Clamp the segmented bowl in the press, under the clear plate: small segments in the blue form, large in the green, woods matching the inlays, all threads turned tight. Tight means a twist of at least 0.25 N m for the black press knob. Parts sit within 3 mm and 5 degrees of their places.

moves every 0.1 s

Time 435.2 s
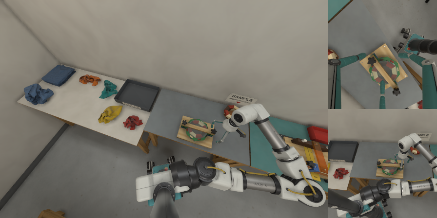C560 R597697313500600500400500491110t500439699i553530699m447531699e638643238

hold
R498499500
hold
hold
hold
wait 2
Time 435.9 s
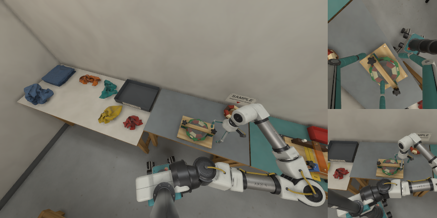C560 R596697314500600500400500491110t500439699i553530699m447531699e638643238

hold
hold
hold
hold
hold
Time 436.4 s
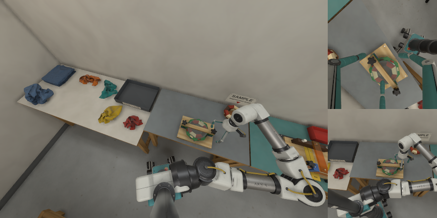C560 R596697314500600500400500491110t500439699i553530699m447531699e638643238

done
